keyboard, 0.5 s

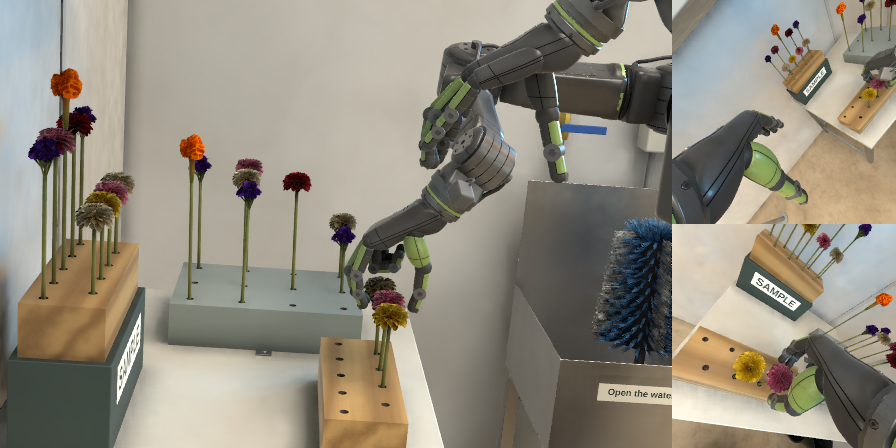R 105 466 1384, 2 100 0, -98 2 17, 50, tips 15 14 125, 24 79 125, 6 79 125, -10 41 65, -22 39 58. L 168 204 1037, 0 100 0, 95 0 -31, 96, tips 15 12 123, 21 -106 124, 4 -106 125, -13 -107 122, -28 -104 102. Base. Camera 631, 2 26 97, 100 -8 0

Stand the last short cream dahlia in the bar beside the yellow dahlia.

R> a1 r24 z3 index 0 2 0 middle 0 2 0 ring 0 -1 0 little 1 0 1
